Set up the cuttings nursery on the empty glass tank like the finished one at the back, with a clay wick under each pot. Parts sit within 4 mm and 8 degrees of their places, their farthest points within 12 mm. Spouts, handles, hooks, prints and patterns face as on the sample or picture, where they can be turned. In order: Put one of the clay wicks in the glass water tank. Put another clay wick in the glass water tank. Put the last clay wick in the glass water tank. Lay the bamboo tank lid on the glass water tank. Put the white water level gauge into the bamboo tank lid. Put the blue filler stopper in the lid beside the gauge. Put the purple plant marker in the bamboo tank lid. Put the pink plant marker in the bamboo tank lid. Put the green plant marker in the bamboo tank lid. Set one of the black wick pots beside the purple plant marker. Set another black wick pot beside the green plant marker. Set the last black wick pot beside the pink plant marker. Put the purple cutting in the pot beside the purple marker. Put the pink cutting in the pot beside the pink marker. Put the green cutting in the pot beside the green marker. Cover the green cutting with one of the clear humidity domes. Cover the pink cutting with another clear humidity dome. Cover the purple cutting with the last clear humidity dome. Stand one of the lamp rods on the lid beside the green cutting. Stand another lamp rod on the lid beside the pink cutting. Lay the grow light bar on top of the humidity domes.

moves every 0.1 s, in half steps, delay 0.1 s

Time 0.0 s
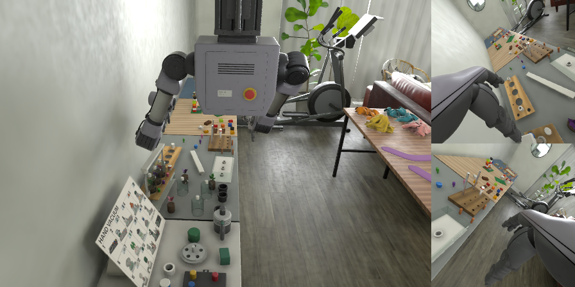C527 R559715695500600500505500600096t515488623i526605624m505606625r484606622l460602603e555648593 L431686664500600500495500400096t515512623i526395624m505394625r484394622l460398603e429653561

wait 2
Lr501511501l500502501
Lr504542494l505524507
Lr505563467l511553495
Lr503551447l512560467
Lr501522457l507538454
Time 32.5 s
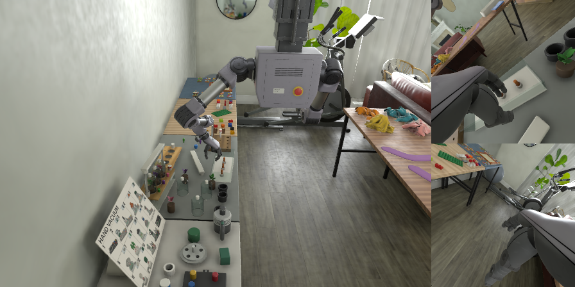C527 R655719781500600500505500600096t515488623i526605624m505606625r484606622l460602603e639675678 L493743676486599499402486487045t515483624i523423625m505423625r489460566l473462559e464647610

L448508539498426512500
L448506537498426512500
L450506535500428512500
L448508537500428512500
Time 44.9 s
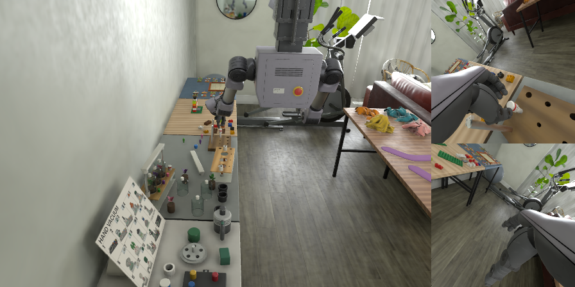C527 R655718781500600500505500600096t515488623i526605624m505606625r484606622l460602603e639675678 L512740785500600500446500416028t515475624i522431625m505431625r489460566l473462560e515669691

L500500500
hold
L500502500
L500514500
L500526502
L500534502
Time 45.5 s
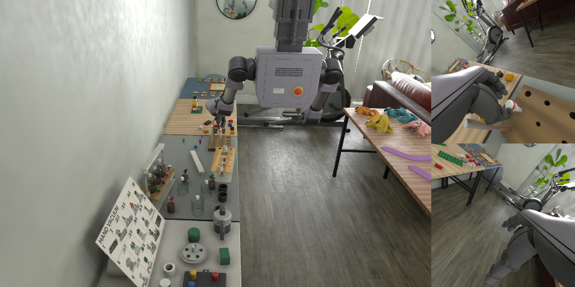C527 R655718781500600500505500600096t515488623i526605624m505606625r484606622l460602603e639675678 L512743785500600500446500416028t515475624i522431625m505431625r489460566l473462560e515668693

L500534500t500498500m500502500
L500522500t500495500i500503500m500505500
L500508500t500495500m500505500
Lt500495500i500504500m500505500
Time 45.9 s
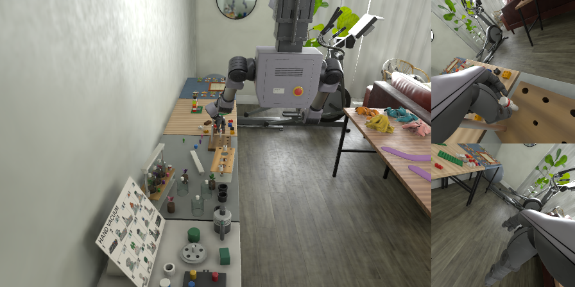C527 R655718781500600500505500600096t515488623i526605624m505606625r484606622l460602603e639675678 L512748786500600500446500416020t515470624i522434625m505436625r489460566l473462560e516665696

Lt500496500i500504500m500505500
Lt500496500m500505500
L500494502t500501500i500504501m500501500
L500478500i500504500
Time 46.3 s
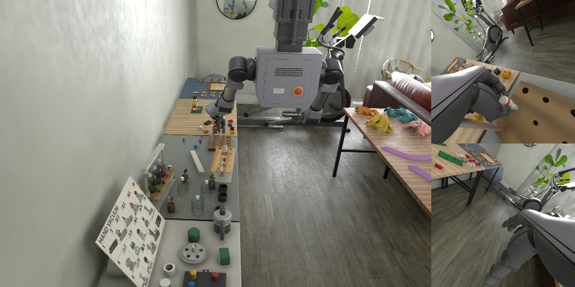C527 R655718781500600500505500600096t515488623i526605624m505606625r484606622l460602603e639675678 L512748786500600500446500416016t515469625i522437625m505439626r489460566l473462560e516666696

L500458498t500498499i500500499m500502499
L502432486502498498500t501489498i500501499m500505498r500500499l500500499
L505412468507496495500t502483495i500504498m500508497r500500497l500500497
L512430431515492492500t502482494i499507498m500509496
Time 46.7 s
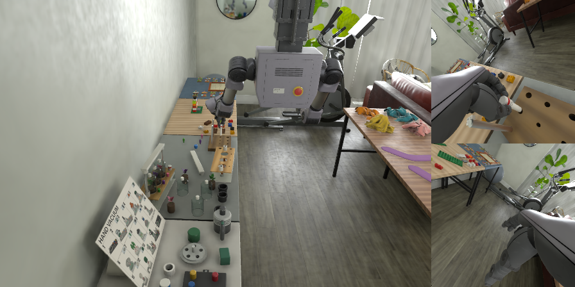C527 R655718781500600500505500600096t515488623i526605624m505606625r484606622l460602603e639675678 L513732781502600505448505415013t515467624i522437625m505440626r489460564l473462558e513673684

L519460402520490489500i499509497m500510496r500500497
L526480380520488487500t501484495r500500497l500500498
L526488380520488487500l500500498
L528494379514488490500r500500497l500500498
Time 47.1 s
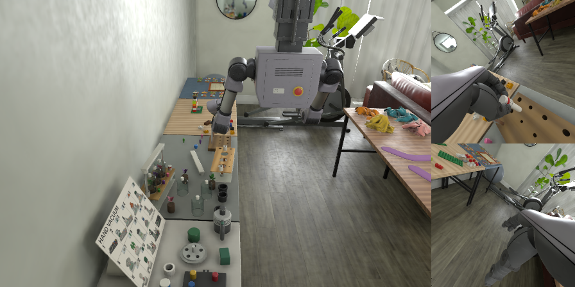C527 R655718781500600500505500600096t515488623i526605624m505606625r484606622l460602603e639675678 L517727760508598518456520413013t515467624i522437625m505440625r489460561l473462556e508683651

L530496379503488494500l500500498
L529496385492486501500r500499497l500499498
L529494387483486506500
L528494389476488509500r500499498l500499498
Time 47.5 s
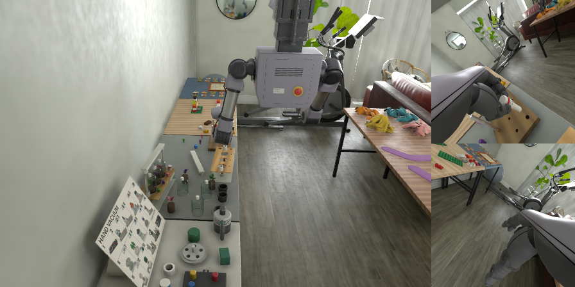C527 R655718781500600500505500600096t515488623i526605624m505606625r484606622l460602603e639675678 L524726734506599516465517408013t515467624i522437625m505440625r488459558l473461553e515682625

L526496395473488508500
L520510420479490507500r500499498l500499498
L513522455487496504500
L507520481
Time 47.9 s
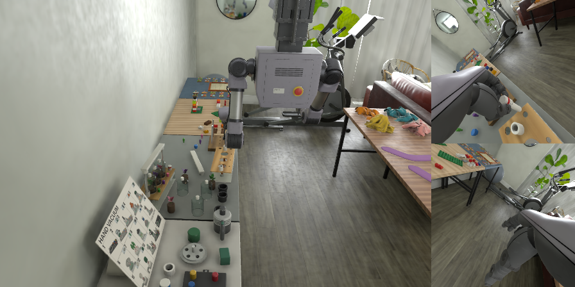C527 R655719781500600500505500600096t515488623i526605624m505606625r484606622l460602603e639675678 L528727717501600502471502404013t515467624i522437625m505440625r488458556l472460551e527681613

L501510494496500501500
hold
hold
hold
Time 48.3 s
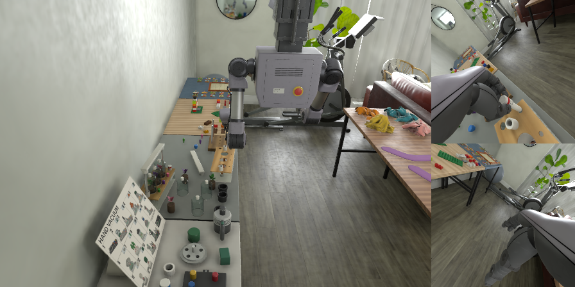C527 R655718781500600500505500600096t515488623i526605624m505606625r484606622l460602603e639675678 L528728716500600500471500404013t515467624i522437625m505440625r488458556l472460551e528681613

L500502500
L500504500502500502500
L500506500504500503500
L500508498504500503500
L498510498501500504500
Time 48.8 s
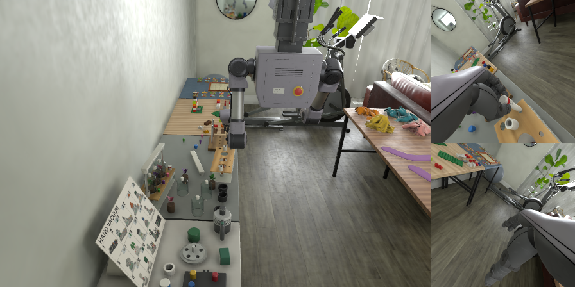C527 R655718781500600500505500600096t515488623i526605624m505606625r484606622l460602603e639675678 L528730716498600502471501404013t515467624i522437625m505440625r488458556l472460551e529680613

L500510498
L500510500
L500508500
L500508500
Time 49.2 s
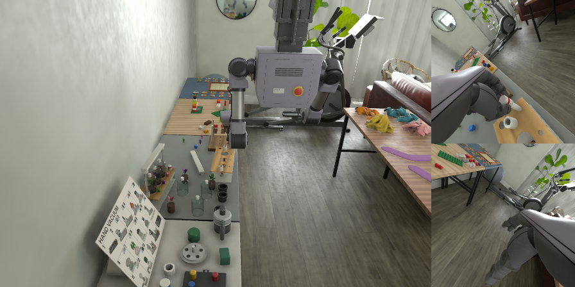C527 R655718781500600500505500600096t515488623i526605624m505606625r484606622l460602603e639675678 L527732716497600502471501404013t515467624i522437625m505440625r488458556l472460551e530680612

hold
L500502500
hold
hold
L500512500
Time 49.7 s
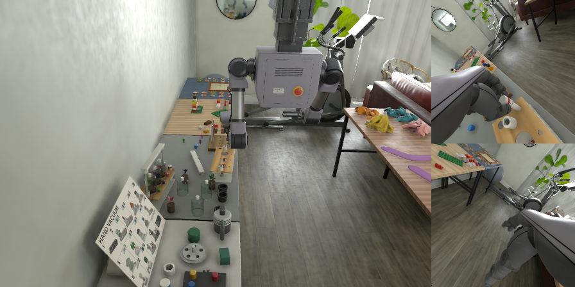C527 R655718781500600500505500600096t515488623i526605624m505606625r484606622l460602603e639675678 L528732716497600502471501404013t515467624i522437625m505440625r488458556l472460551e530680613

L500526500
L500536500
L500544500
L500542500
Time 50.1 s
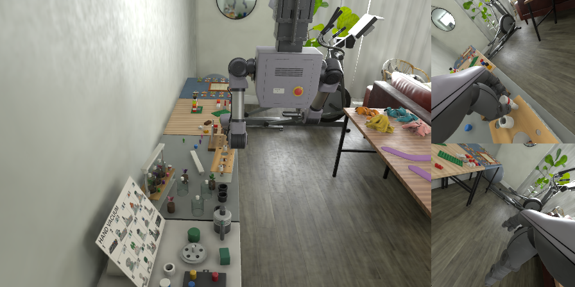C527 R655718781500600500505500600096t515488623i526605624m505606625r484606622l460602603e639675678 L528739716497600502471501404013t515467624i522437625m505440625r488458556l472460551e530680613

L500536500
L500520500
hold
hold
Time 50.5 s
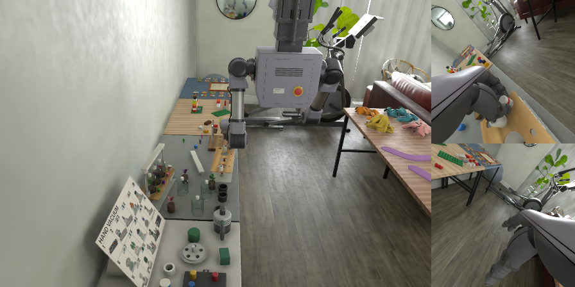C527 R655718781500600500505500600096t515488623i526605624m505606625r484606622l460602603e639675678 L528744716497600502471501404013t515467624i522438625m505440625r488458556l472460551e530681614

L500500500
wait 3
Lt500486495i500506498m500508496l500499500
Lt500494498i500503499m500503498
Lt500501500i500499500m500499500l500501500
Ll500501500
